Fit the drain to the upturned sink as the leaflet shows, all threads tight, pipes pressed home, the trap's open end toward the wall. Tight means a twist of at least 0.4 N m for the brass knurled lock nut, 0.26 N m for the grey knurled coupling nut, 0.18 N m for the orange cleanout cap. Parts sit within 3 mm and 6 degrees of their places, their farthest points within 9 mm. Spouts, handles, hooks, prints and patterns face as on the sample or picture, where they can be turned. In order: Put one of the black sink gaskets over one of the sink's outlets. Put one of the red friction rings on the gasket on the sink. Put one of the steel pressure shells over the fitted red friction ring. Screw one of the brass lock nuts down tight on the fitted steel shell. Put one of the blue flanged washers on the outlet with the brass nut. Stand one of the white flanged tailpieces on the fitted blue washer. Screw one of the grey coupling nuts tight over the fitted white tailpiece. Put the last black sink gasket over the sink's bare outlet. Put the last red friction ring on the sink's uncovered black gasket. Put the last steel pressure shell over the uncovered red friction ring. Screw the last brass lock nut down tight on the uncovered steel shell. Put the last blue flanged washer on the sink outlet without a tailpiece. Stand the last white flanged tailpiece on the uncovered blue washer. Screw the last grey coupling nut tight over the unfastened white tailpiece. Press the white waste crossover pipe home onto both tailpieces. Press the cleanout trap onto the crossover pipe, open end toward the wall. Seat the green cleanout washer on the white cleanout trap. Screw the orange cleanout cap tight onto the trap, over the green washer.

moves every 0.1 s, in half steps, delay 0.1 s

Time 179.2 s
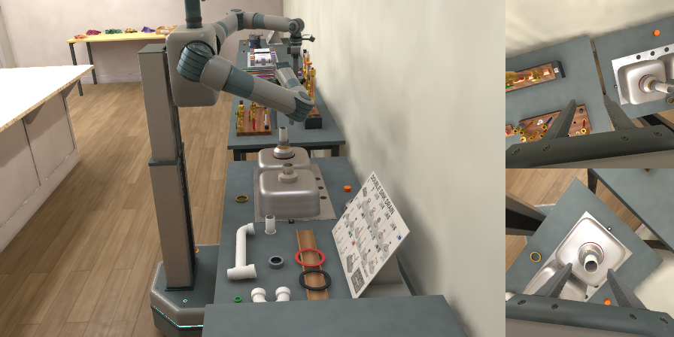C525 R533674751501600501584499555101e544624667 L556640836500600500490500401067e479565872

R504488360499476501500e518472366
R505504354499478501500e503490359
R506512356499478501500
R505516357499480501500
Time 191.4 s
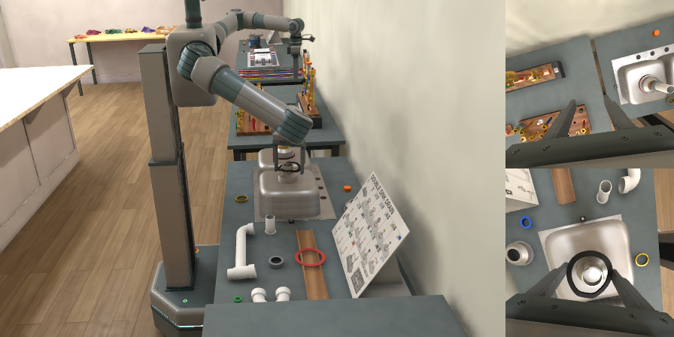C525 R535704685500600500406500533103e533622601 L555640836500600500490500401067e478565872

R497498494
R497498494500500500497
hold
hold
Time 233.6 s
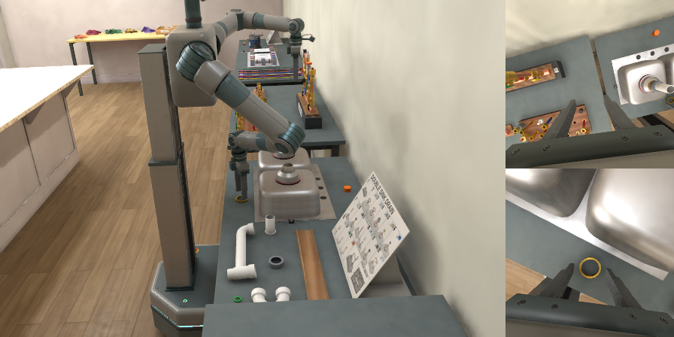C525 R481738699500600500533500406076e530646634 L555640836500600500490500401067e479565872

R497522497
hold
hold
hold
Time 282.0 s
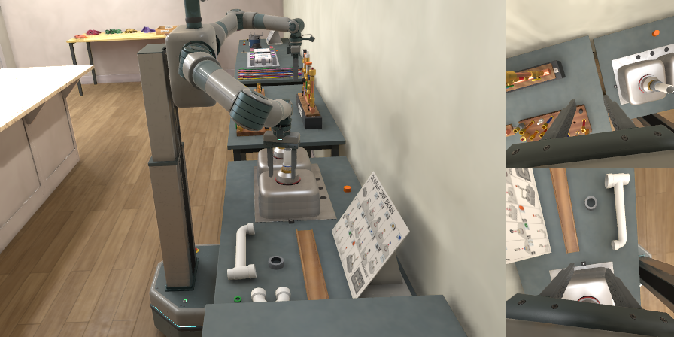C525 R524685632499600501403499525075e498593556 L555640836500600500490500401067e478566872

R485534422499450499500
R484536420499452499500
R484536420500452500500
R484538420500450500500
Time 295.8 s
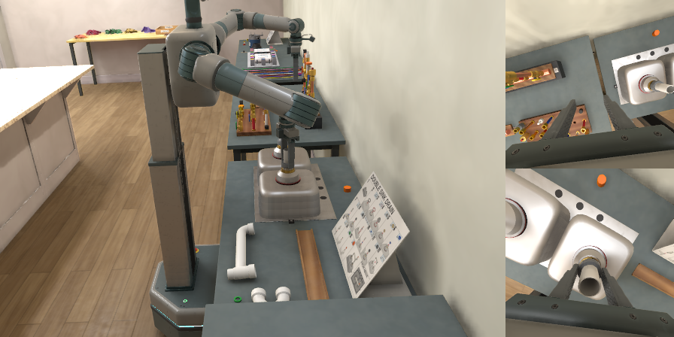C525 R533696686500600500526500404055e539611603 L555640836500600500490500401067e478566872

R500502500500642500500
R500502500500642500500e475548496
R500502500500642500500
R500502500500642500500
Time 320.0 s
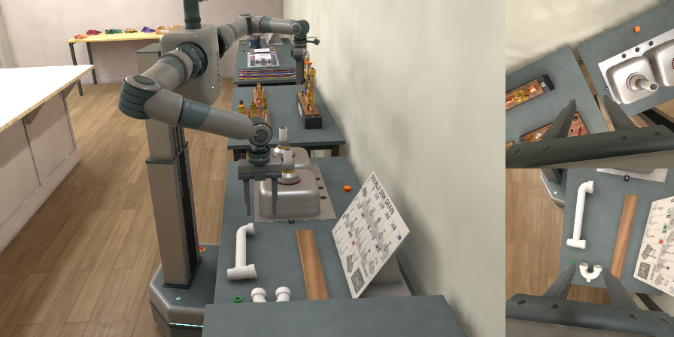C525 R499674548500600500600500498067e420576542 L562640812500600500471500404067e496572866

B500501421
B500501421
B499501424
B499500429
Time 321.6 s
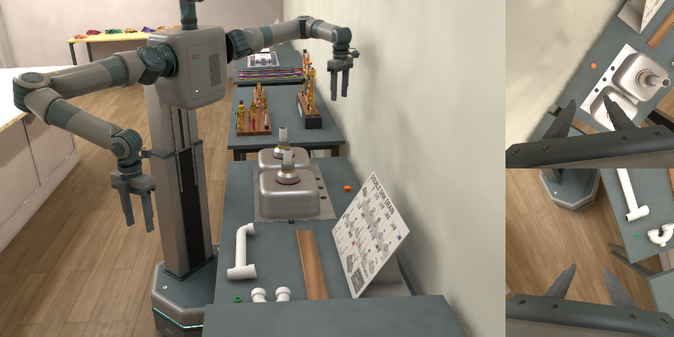C525 R413674535500600500587500450067e340576568 L595640737500600500428500430067e563572816

L484484485497488500482
L470486468494476500500
L457494453492466500500
L446506438489458500500
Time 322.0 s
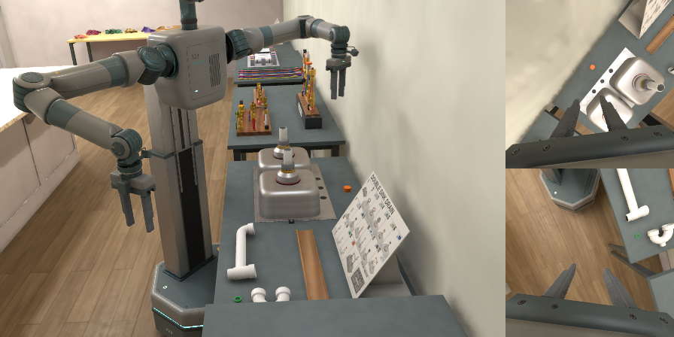C525 R413674535500600500587500450067e340576568 L592638733500600498434499425049e564571815

L441516427489454500500
L437526420489454502500
L436534412489454502500e538478446
L437540405487454504500e542476437
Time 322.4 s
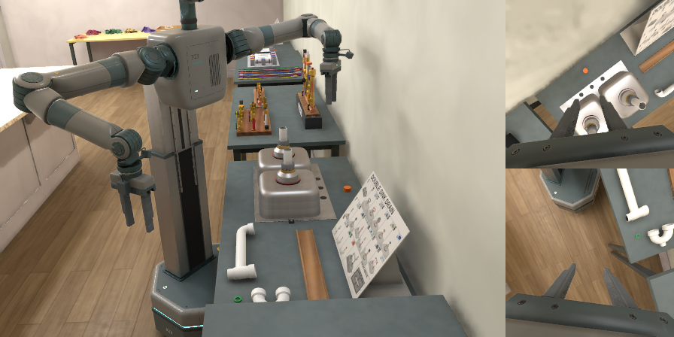C525 R413674535500600500587500450067e340576568 L583641721502600493456494411049e567569811

L439542398487452504500e549476423
L441546394487452504500e554482405
L439550390487454504500e555484392
L437552387486456505500
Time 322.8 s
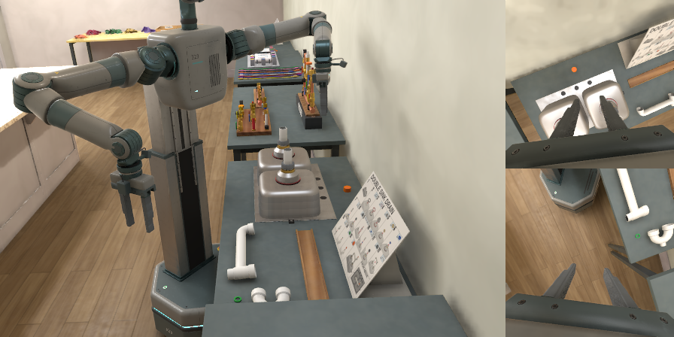C525 R413675535500600500587500450067e340576568 L573649704503599487481488403049e575566799

L432552388486456505500
L428552389487456507500
L422554392487458507500
L421554393486458508500
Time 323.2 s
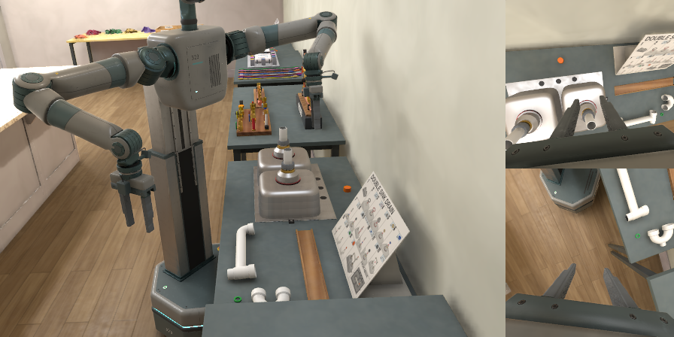C525 R413675535500600500587500450067e340577569 L562657686504598481506481402049e584565778

L418556399486460508500
L413556403486460508500e520558362
L409556407487460509500e512566359
L406556410487460509500
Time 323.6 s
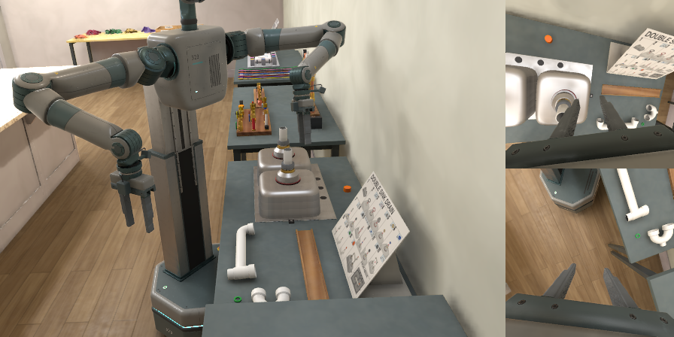C525 R412675535500600500587500450067e340577569 L549667668505597476529475408049e589573755

L405558414487460509500
L402558417485460511500
L399560422485460511500
L398562425487458512500
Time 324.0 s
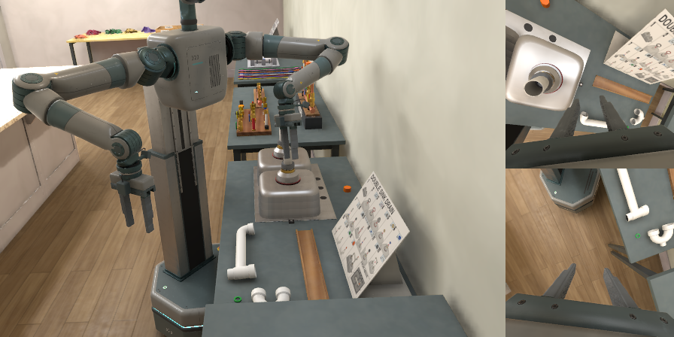C525 R412675535500600500587500450067e340577569 L533677653506595470551471419049e588586732

L398564428485458514500
L400566426485458514500
L403568427485458514500e431618414
L406568424485458514500e424616420
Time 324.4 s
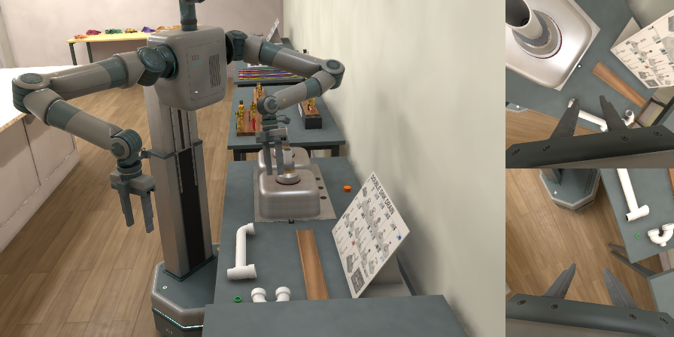C525 R412675535500600500587500450067e340577569 L516688641507593465571470436049e581606714

L408568421484458515500e418612431
L411570418484458515500e413614441
L416570414484458518500e407608449
L420572413484460518500e404604458
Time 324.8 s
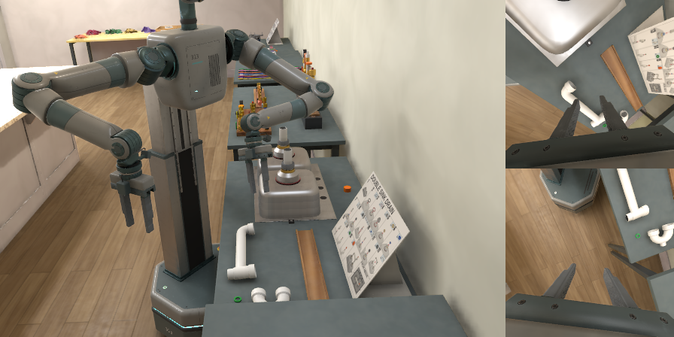C525 R412675535500600500587500450067e340576568 L501700627509591459586473457049e568625702

L426572413484460518500e402596465
L430572418484460518500e402590470
L437572422482460519500e403584478
L446572427482462519500
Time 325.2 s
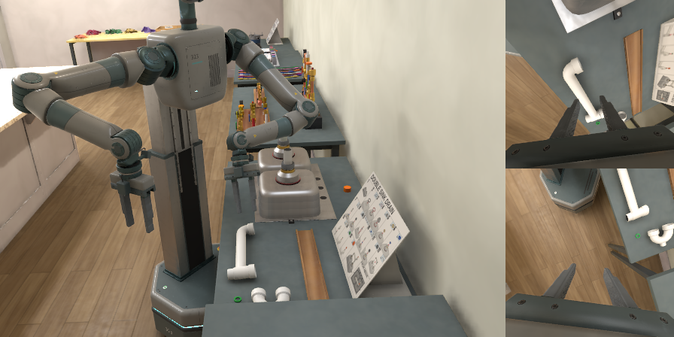C525 R412675535500600500587500450067e340576568 L489712612510588454596480481049e551642695

L457572436485466516500
L474562451490476512500
L489550464
L499532482
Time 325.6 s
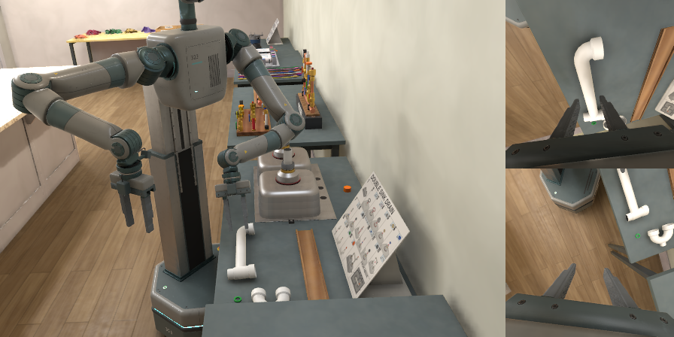C525 R412675535500600500587500450067e340576568 L482724602511586450599488500049e537654693

hold
hold
hold
hold
hold
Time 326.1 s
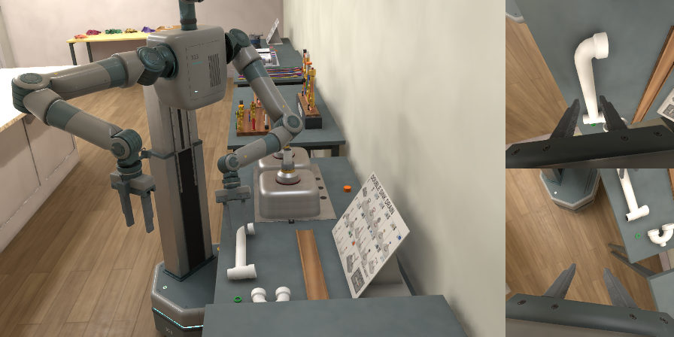C525 R412675535500600500587500450067e340576568 L482727600511585449599488501049e535655693

hold
hold
L503498503
hold
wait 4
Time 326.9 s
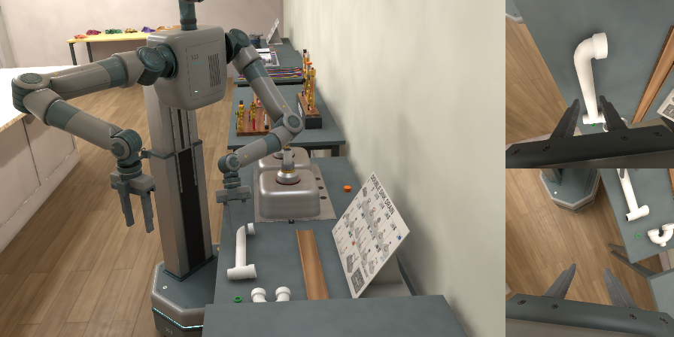C525 R412675535500600500587500450067e340576568 L482727600511585449599488501049e535655694

hold
L500512494
L502528485
L504550472500498500500e471506483
L506564462e463506477
L506562465
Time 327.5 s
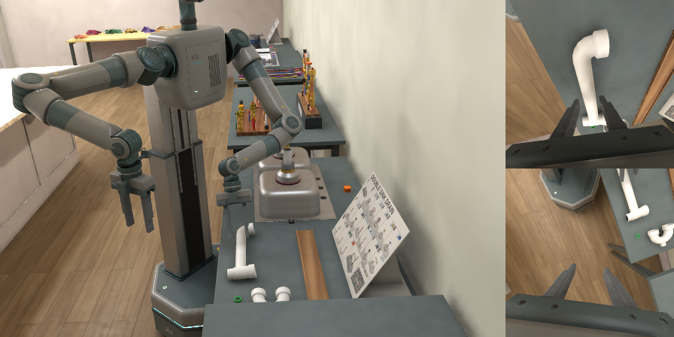C525 R412675535500600500587500450067e340576568 L483731598511585449599488501049e533656693

L505548471
L504526483
hold
L500502500
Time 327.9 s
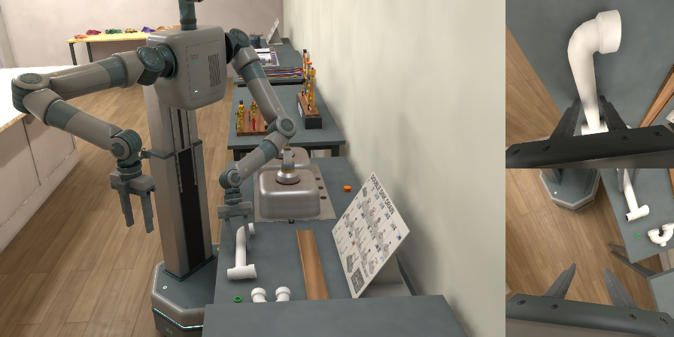C525 R412675535500600500587500450067e340576568 L483740592511586449599488502049e527657690

hold
L500498503500500500460
L500498503500500500460
L500498503500500500490
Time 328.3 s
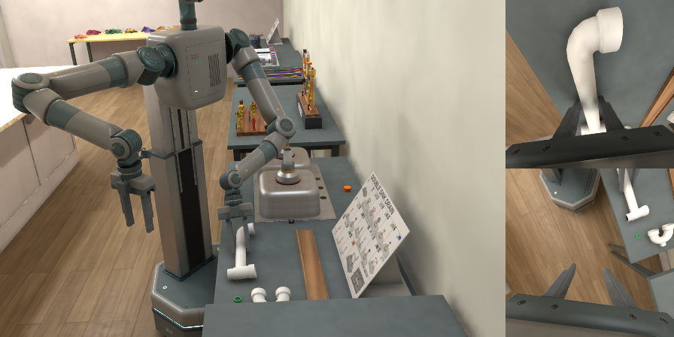C525 R412675535500600500587500450067e340576568 L483740592511585449599488502036e527657690

L500498503500500500490
L500498503500500500490
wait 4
L499482501
L500462503
L501432501
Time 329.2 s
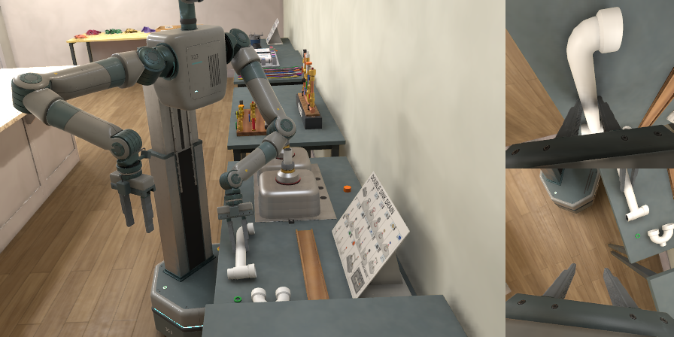C525 R412675535500600500587500450067e340576568 L483739592511586449599488502035e527657690

L504410507499500501500e540470493
L505388517494500508500e559466508
L510372532491498517500e577466527
L516368550489498526500e590470556
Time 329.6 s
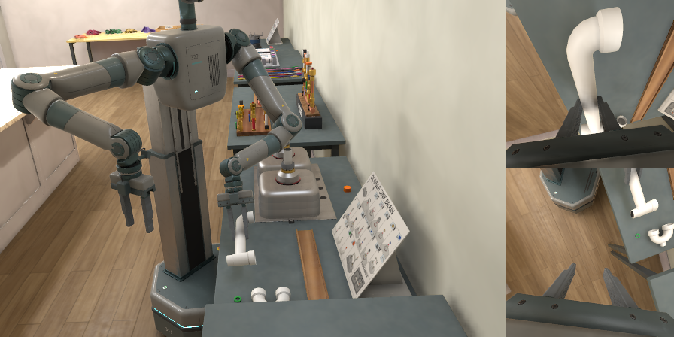C525 R412675535500600500587500450067e340576568 L484725593509585448600491502035e533653690

L524372565489498532500e596474578
L528380580487498536500e598478600
L532388590486496538500e596478616
L535396601487496539500
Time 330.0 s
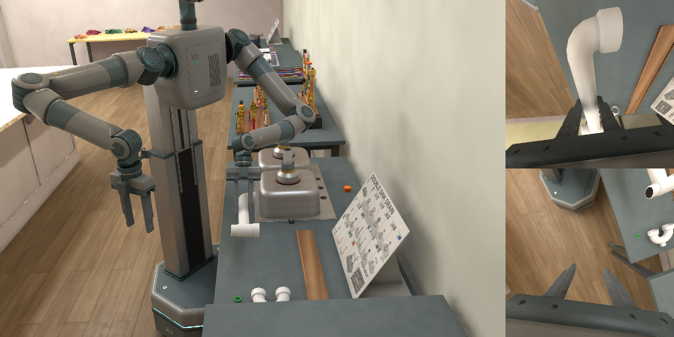C525 R413675535500600500587500450067e340576568 L488704604495582443600509504035e549649701

L538404606488498541500
L539412611490498542500
L542416614490498542500
L543422618491500544500e567440670
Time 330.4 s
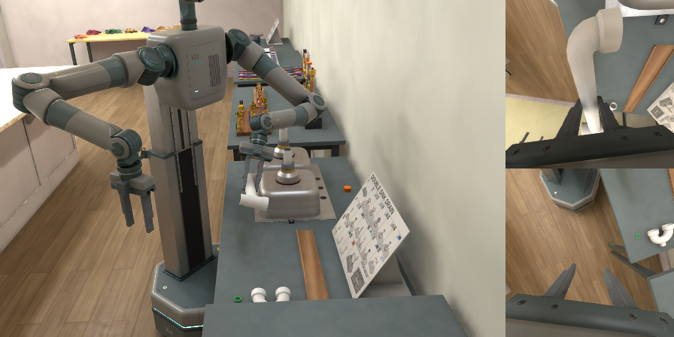C525 R412675535500600500587500450067e340576569 L494689621478575437595531504035e563645724

L544426622491500544500e561424675
L546430624493502542500
L546434624494502544500
L543440618495502542500
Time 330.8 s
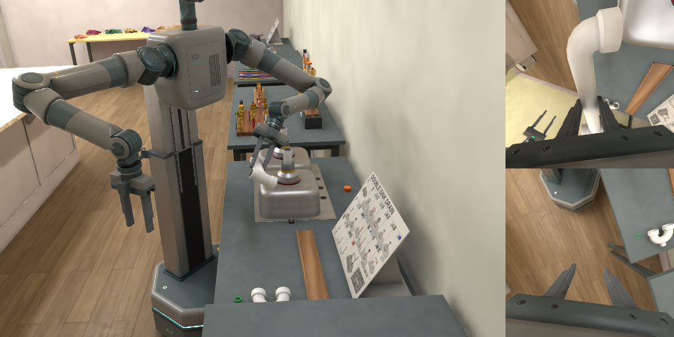C525 R412675535500600500587500450067e340576569 L501677641461565435585553502035e573634752

L541446612496502539500e526376634
L538454601497502535500e521376608
L537462585497500530500e508400591
L535470574499500525500e489440586
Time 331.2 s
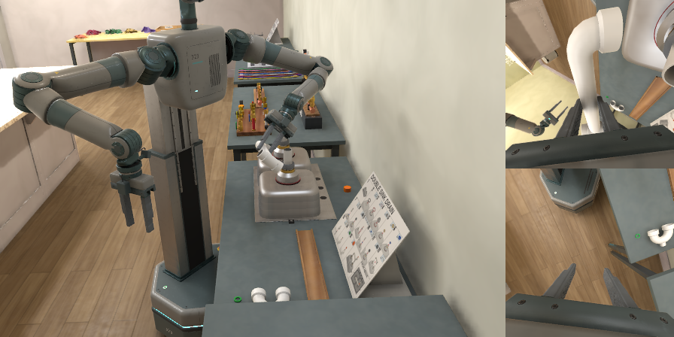C525 R412675535500600500587500450067e340576568 L507668659447554434571570499035e578615776

L531474566500500524500e471478587
L529472576500502527500e455498599
L533468589500504530500
L538464604500506535500
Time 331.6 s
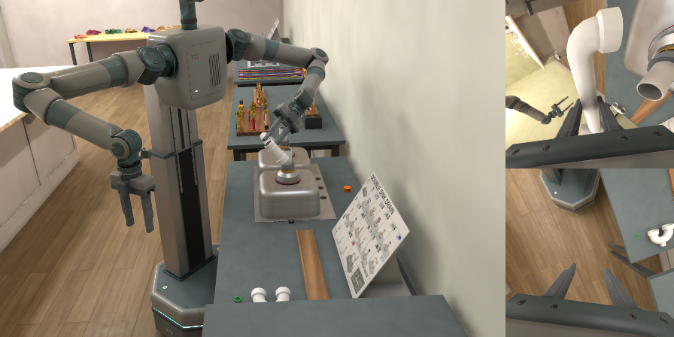C525 R413675535500600500587500450067e340576568 L513664670440546435561579500035e575608791

L543462615500508541500
L547462625501508545500
L548464629501510548500
L550468631501512548500
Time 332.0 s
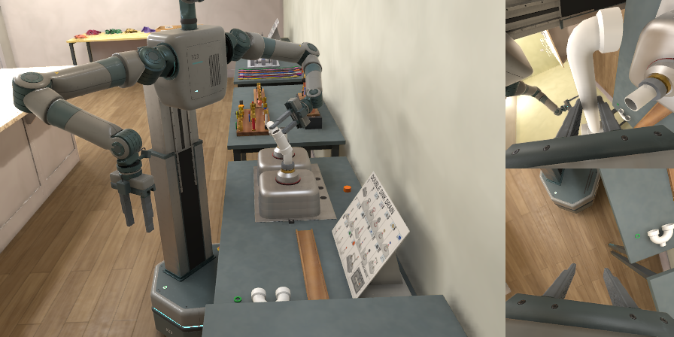C525 R412674535500600500587500450067e340576568 L520659690428532438541591499035e566604807

L547476625502514550500
L546488618504516548500
L538504604505516544500
L530520583505516538500
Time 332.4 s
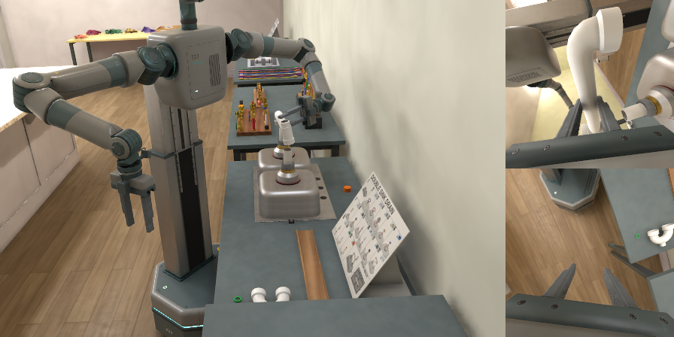C525 R413674535500600500587500450067e340576568 L529655710418511444515599498035e562600814

L516536553505512526500
L506542527
L497534511503504506500
hold
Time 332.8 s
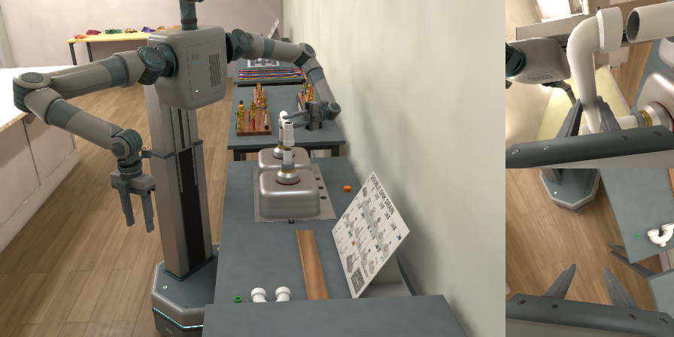C525 R413674535500600500587500450067e340577568 L532661718414500449501600499035e562605812

L497506503
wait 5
L497500500
hold
hold
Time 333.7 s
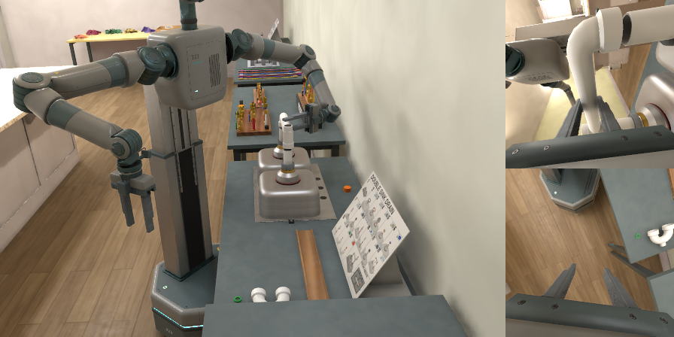C525 R413674535500600500587500450067e340576568 L532662719414500449500600500035e562607811

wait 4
L497506503
L497514503499500499500
L497520503
L497522503
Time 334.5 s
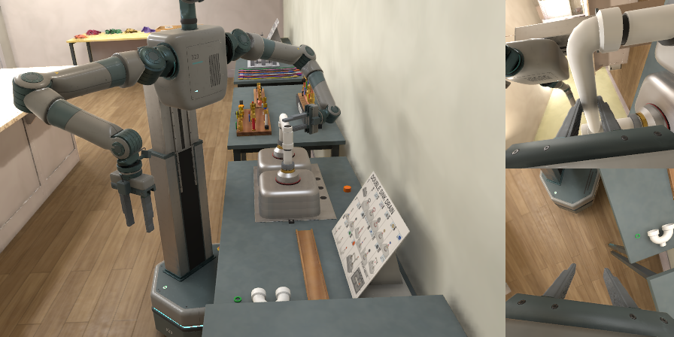C525 R413675535500600500587500450067e340576568 L531663718414500449500600500035e562607811

L499522501
L499522501
L499524501
L499530501
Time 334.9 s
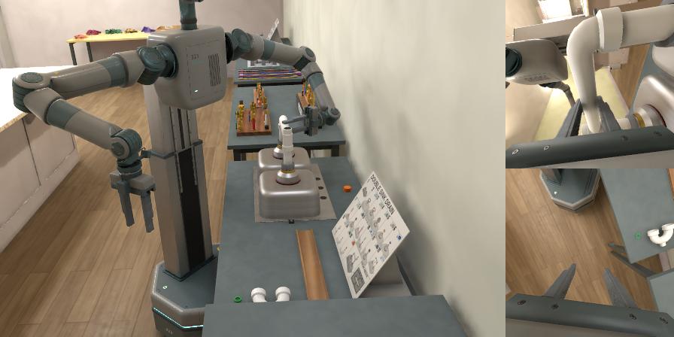C525 R412674535500600500587500450067e340576568 L531665718414500449500600500035e562609810

hold
hold
hold
hold
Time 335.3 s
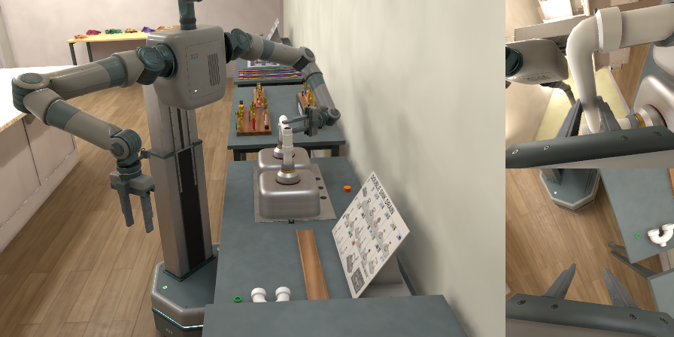C525 R412675535500600500587500450067e341577568 L531665718414499449499600499035e562610809

L500524503
L500520503
L500512503
L500506503
L500500503
L499494501
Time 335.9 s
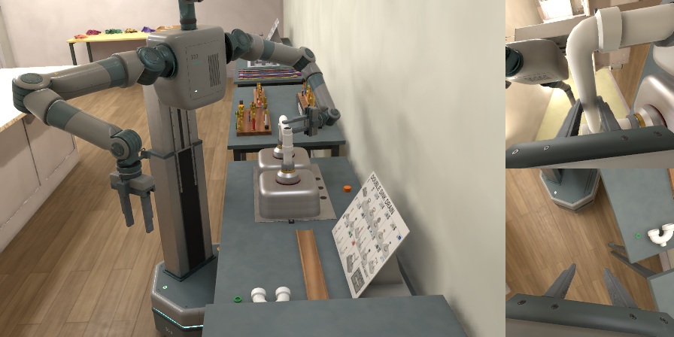C525 R412675535500600500587500450067e340577568 L531665718414499449499600499035e562610810

hold
hold
hold
hold
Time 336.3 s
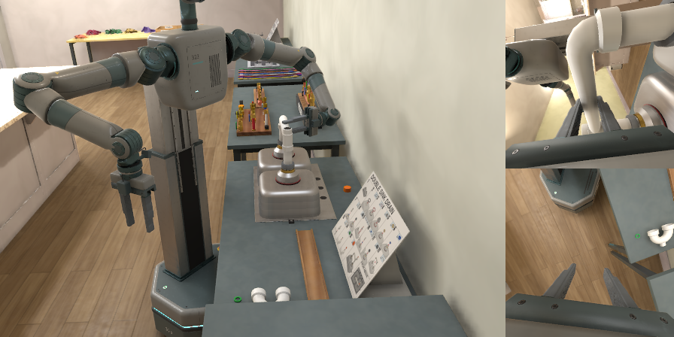C525 R413674535500600500587500450067e340577568 L531665718414499449499600499035e562609810

hold
L499496501
L499498501
hold
L500498503500500497515
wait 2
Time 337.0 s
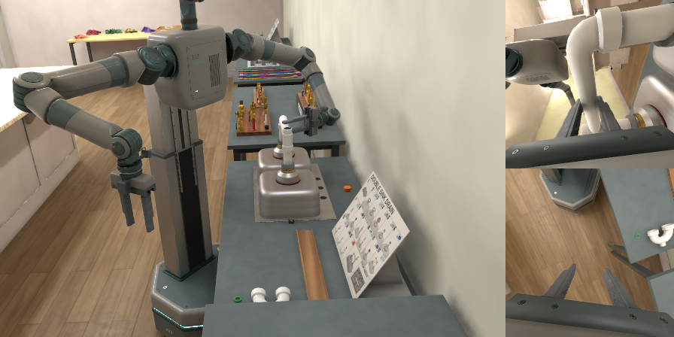C525 R413674535500600500587500450067e340576568 L531665718414499449500600499048e562609810

L499502501
hold
hold
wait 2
L511500509
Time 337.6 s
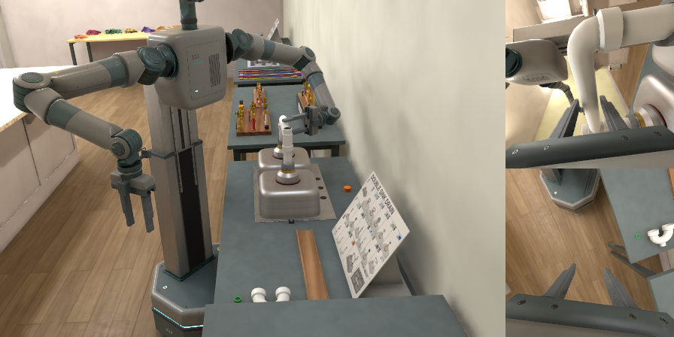C525 R413674535500600500587500450067e340576568 L531665718414500449501600500050e562609810

L528498518
L547492530
L558478536
L548448532
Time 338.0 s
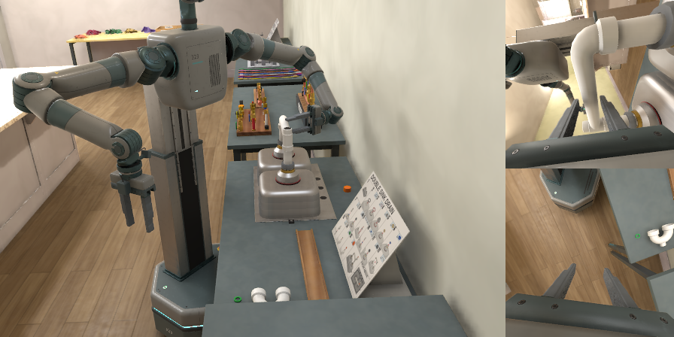C525 R413674535500600500587500450067e340576568 L536665721414501449501600500050e562608810

L530416521
L511398509
L501396504e483456535
L499402501e476472536
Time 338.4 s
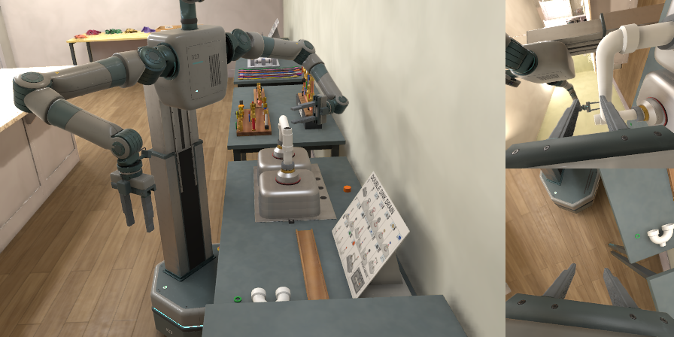C525 R413674535500600500587500450067e340576568 L542652724414501449501600500050e562601814

L499412501e473486533
L500418503e475490529
L500426503e476496524
L500432503e478504520
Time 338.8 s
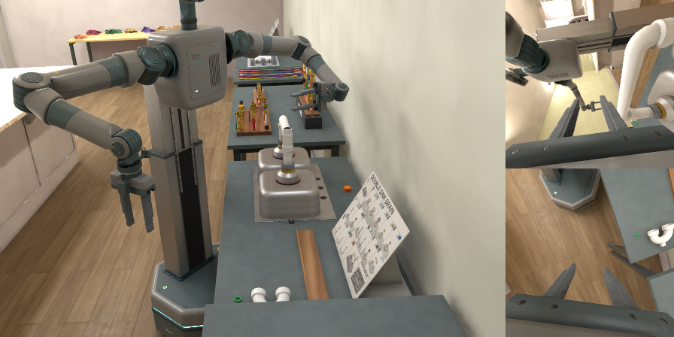C525 R413674535500600500587500450067e340576568 L542637725414501450501600500050e558597820

L499440501e478506520
L499456501e485510511
L499474501e491510505
Le497510500
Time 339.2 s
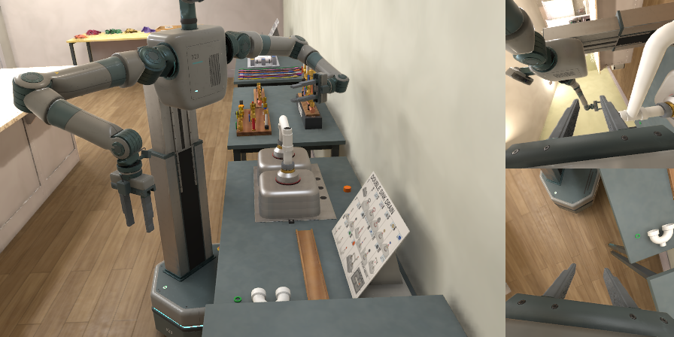C525 R413674535500600500587500450067e340576568 L542629725414501449501600500050e554596823

hold
hold
hold
hold
B501496500
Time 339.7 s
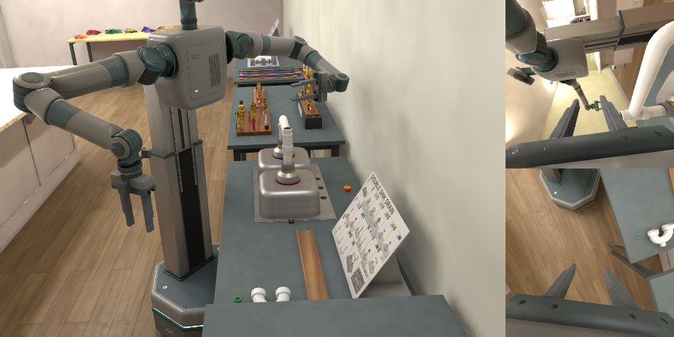C525 R413674535500600500587500450067e340576568 L542628724414500450501600500050e554597823

B504489500
B507481500
B509474500
B511467500
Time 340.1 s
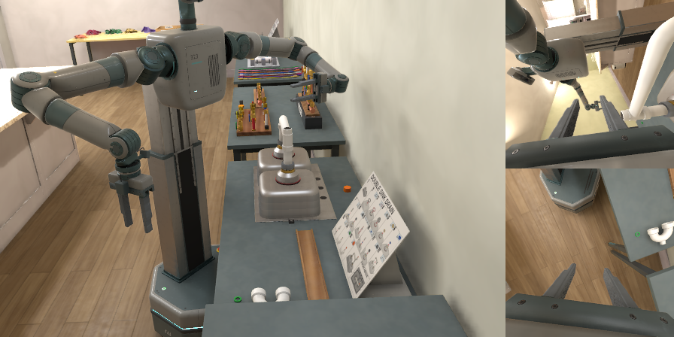C525 R412674532500600500587500450067e339577564 L541628722414500449501600499050e552597819

B513460500
B515454500
B517449500
B519445500
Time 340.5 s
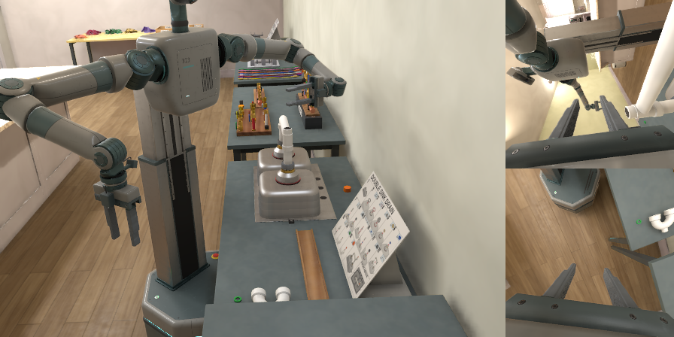C525 R405674515500600500587500450067e333577548 L534628705414500449501600499050e546597803

B521441500
B522437500
B523434500
B523432500
